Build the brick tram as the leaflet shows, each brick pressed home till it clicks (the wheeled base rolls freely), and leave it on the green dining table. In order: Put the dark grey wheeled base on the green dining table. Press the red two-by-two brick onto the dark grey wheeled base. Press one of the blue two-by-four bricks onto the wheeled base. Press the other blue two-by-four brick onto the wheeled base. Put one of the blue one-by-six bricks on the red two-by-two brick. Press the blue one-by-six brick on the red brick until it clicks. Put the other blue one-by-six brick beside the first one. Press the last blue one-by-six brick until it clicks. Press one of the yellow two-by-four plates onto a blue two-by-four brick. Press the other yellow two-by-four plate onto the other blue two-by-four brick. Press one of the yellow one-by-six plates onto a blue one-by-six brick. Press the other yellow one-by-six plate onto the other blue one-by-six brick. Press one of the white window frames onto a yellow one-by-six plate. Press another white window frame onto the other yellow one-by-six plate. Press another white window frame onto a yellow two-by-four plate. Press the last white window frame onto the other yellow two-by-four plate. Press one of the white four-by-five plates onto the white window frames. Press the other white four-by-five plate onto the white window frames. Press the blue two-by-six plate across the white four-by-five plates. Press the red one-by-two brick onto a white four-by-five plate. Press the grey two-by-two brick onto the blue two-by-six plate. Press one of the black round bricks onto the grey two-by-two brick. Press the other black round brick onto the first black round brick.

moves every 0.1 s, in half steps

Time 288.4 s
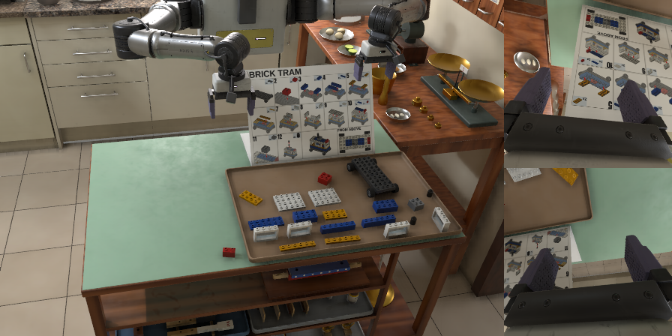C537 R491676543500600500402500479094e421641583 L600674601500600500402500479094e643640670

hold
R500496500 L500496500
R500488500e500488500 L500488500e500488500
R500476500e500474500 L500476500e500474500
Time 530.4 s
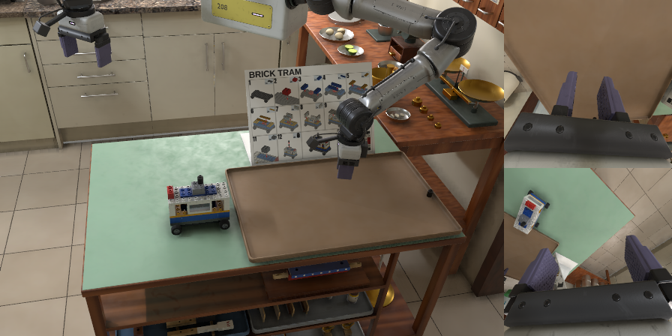C537 R405631528500600500412500547094e377596604 L573708522500600500510500600031e632616555

L604520519500486500500
L606520518500486500500
L606518518500486500500e519466538
L603516518500486500500
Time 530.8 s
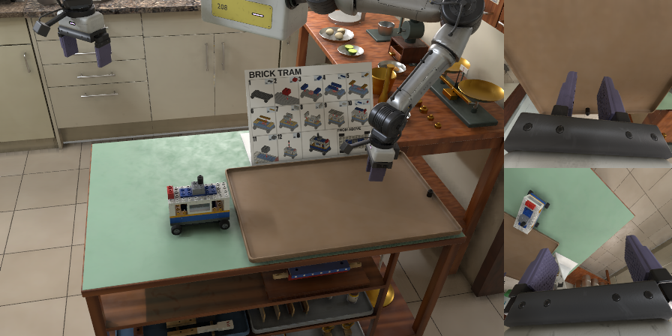C537 R405631528500600500412500547094e377596604 L595712525500600500499500600031e637607564

L604518519500486500500
L606518518500486500500
L606518518500486500500
L603518518502486499500
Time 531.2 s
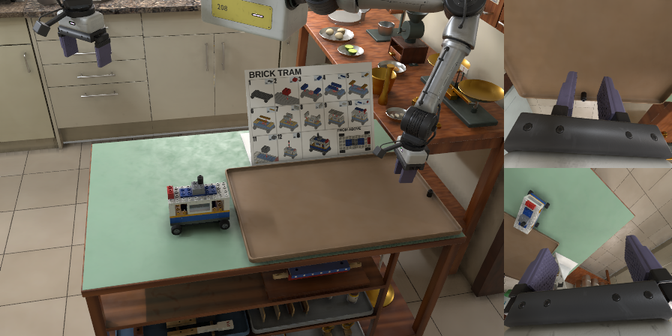C537 R405631528500600500412500547094e377597604 L618716529499600500489500599031e639601569

L595518517500486497500
L584518515499488498500
L563520511500492500500
L540522507500494500500
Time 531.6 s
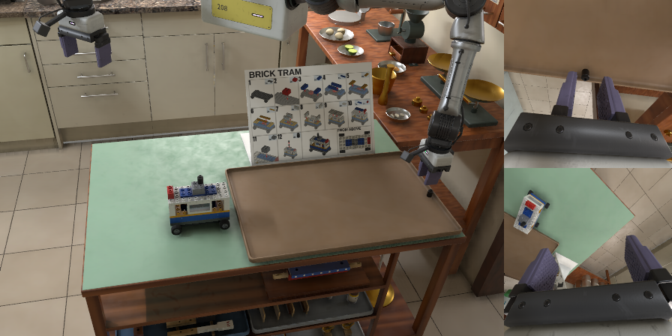C537 R406631528500600500412500547094e377597604 L636720532500600500481500598031e639601569

L517516502
L506506501
hold
hold
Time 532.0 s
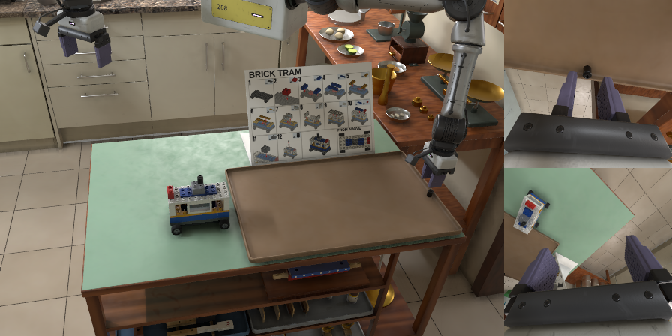C537 R405631528500600500412500547094e377597604 L638722533500600500479500598031e639602569

L498514501
L498530501
L498540501
L499540498
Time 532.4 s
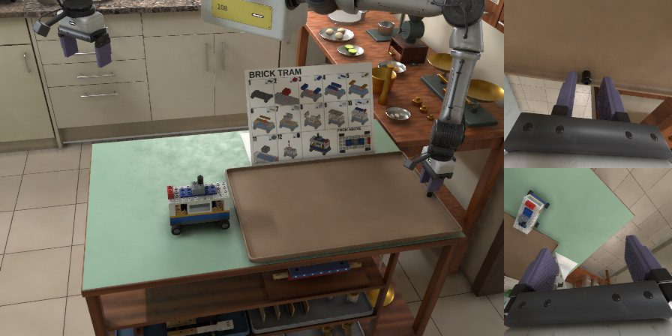C537 R405631528500600500412500547094e377597604 L638727533500600500479500598031e638606566

L499536498
L500530500
L500520500
L500512500
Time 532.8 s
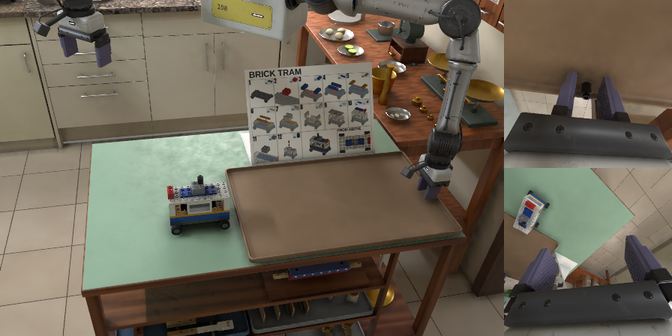C537 R405631528500600500412500547094e377597604 L638733533500600500479500598031e637611563

hold
hold
hold
L502500499500500500469
hold
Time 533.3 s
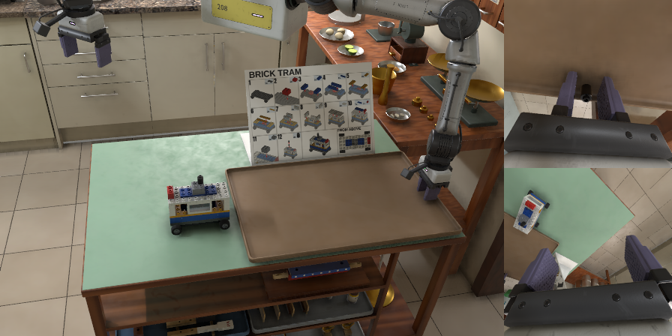C537 R405631528500600500412500547094e377597604 L638734533500600500479500598031e637612563

L500500500
hold
hold
hold
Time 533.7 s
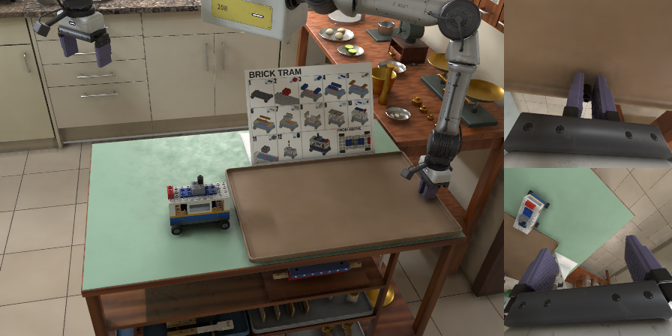C537 R405631528500600500412500547094e377597604 L638734533500600500479500598015e637612563

hold
hold
L497490500
L492472499
L471460494
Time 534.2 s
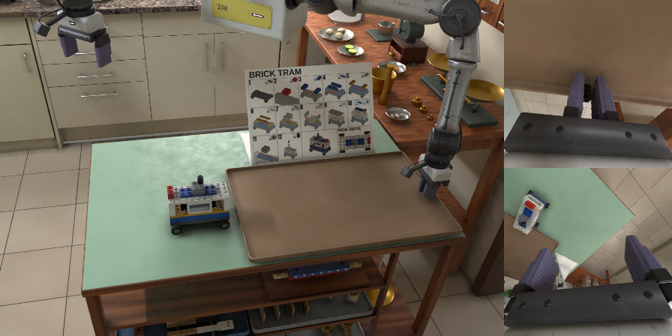C537 R405631528500600500412500547094e377597604 L637732533500600500479500598014e637610564

L439460488
L411468484
L400474483
L397476482
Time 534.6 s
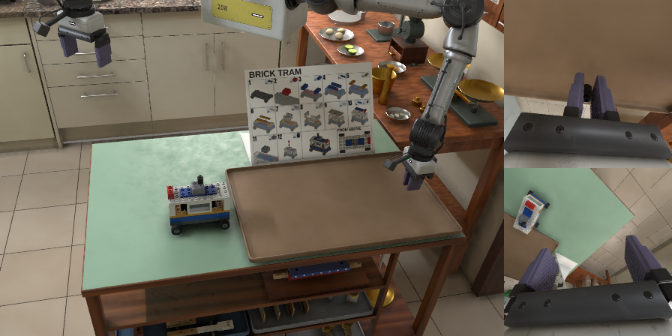C537 R405631528500600500412500547094e377597604 L621724530500600500479500598014e638606565

L394478482
L394478482
L394478482
L394478482
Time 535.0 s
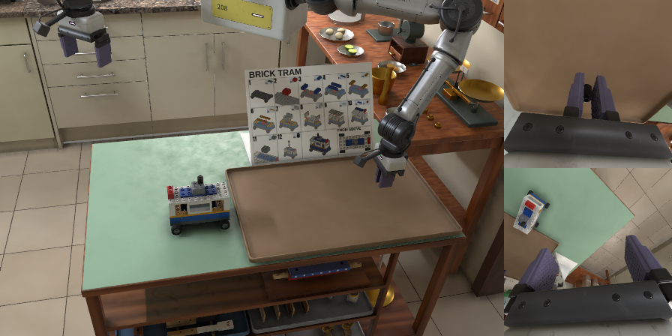C537 R405631528500600500412500547094e377597604 L598719526500600500479500598014e636610561

L394478482
L394478482
L396478481
L397478482e465540454
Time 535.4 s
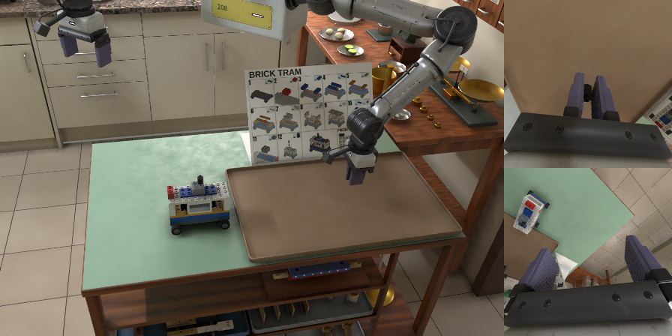C537 R405631528500600500412500547094e377597604 L576714522500600500479500598014e632618554

L395476483
L393476480
L395480483
L397478482
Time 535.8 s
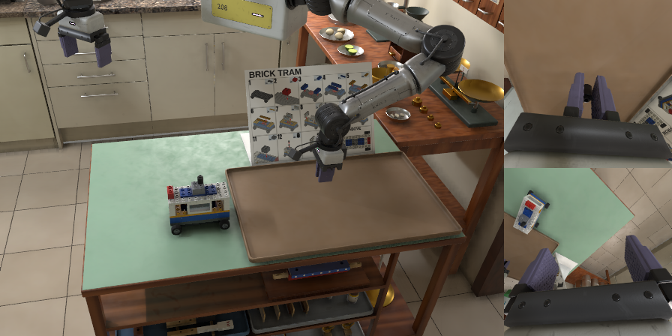C537 R405631528500600500412500547094e377596604 L553709518500600500479500598014e622627543

L396476481
L396478481
L394478482
L394478482e416524448
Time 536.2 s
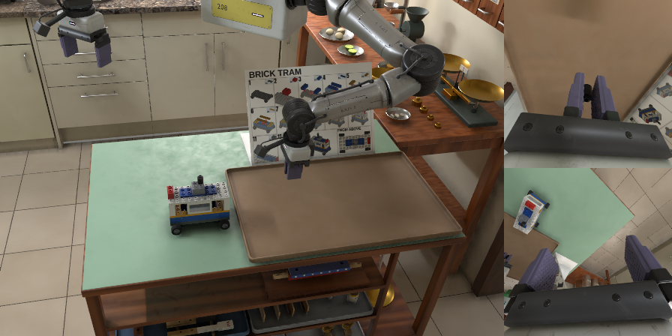C537 R405631528500600500412500547094e377596604 L531705514500600500479500598014e607635532

L394478482
L396476481
L397476482
L397478482
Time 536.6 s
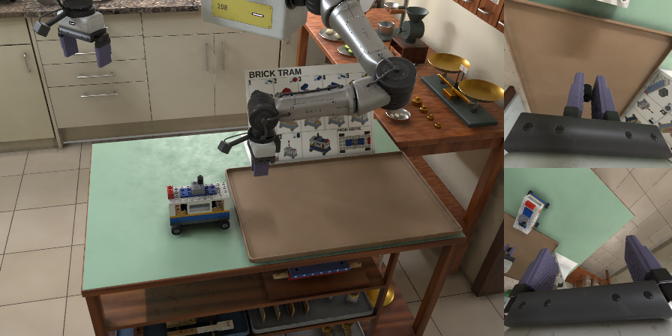C537 R405631528500600500412500547094e377596604 L509700511500600500479500598014e588639523

L397478482
L394476482
L394476482
L400480483e402494483
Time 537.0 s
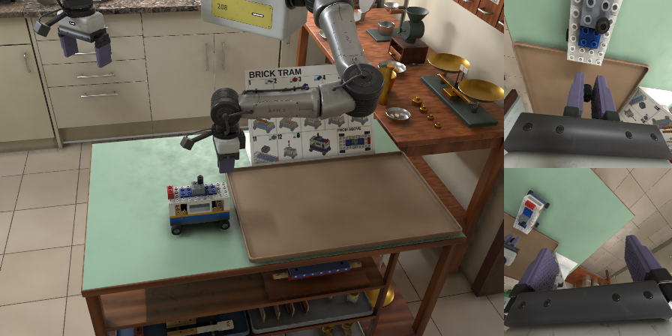C537 R405631528500600500412500547094e377596604 L486695507500600500479500598014e567641518

L409486485
L430496487
L454510492
L478520497
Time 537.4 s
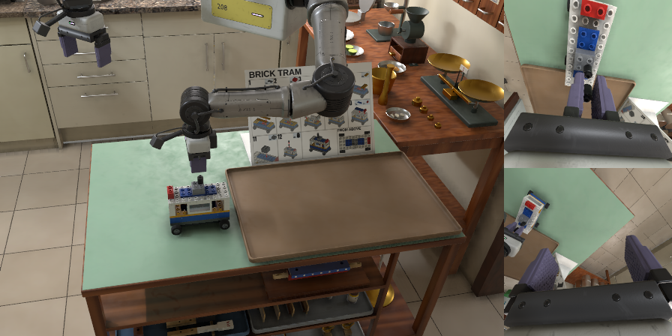C537 R405631528500600500412500547094e377596604 L471694504500600500479500598014e551641516

L492520499
L499512498
L502506499
hold
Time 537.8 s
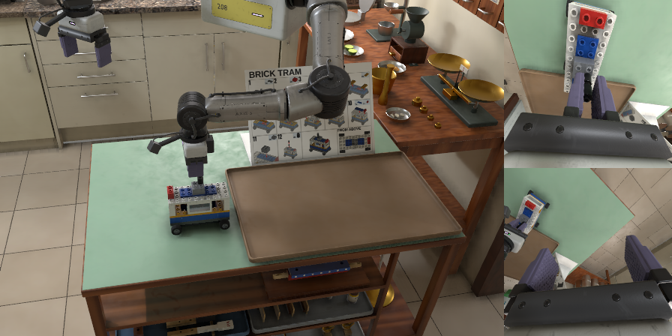C537 R405631528500600500412500547094e377596604 L470697504500600500479500598014e550642517

hold
hold
L500502500
L500504500
L500506500
